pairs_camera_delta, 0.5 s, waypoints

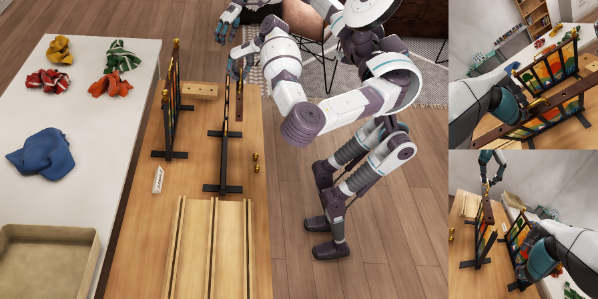R 10 -525 2084, -15 81 57, -64 36 -68, 41, tips 21 27 153, 30 88 155, 6 88 154. L 65 -307 1787, -3 73 68, 100 5 0, 4, tips 22 -44 153, 30 -68 155, 6 -69 154. Base. Camera 1453, 4 -74 -67

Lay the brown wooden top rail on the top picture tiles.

R: position x=+0 y=+0 z=+0 grip=+1 thumb thumb_x=+0 thumb_y=+0 thumb_z=+0 index index_x=+0 index_y=+0 index_z=+0 middle middle_x=+0 middle_y=+0 middle_z=+1 | L: position x=-49 y=+33 z=+10 rotation rx=-0.1 ry=-0.1 rz=+0.1 grip=-4 thumb thumb_x=+2 thumb_y=-24 thumb_z=-9 index index_x=-1 index_y=+17 index_z=-7 middle middle_x=+0 middle_y=+7 middle_z=-3 | base forward=+0 left=+0 turn_left=+0.0
